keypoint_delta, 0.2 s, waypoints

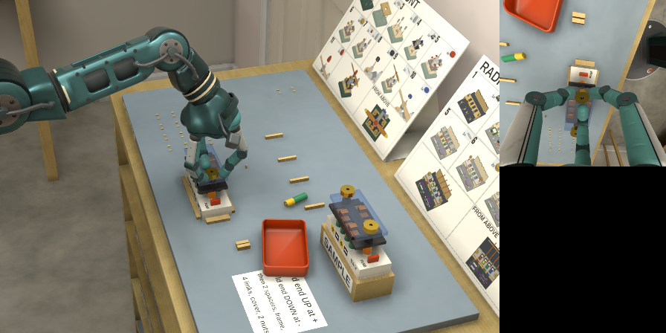R -52 798 1039, -1 100 0, -100 -1 8, 25, tips 0 -22 152, 18 10 152, -18 10 151. Base. Camera 1737, 1 61 80, 100 -2 0

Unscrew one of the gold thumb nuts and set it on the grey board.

R500500500498500476504501523t500500500i500499500m500500500 B500500500
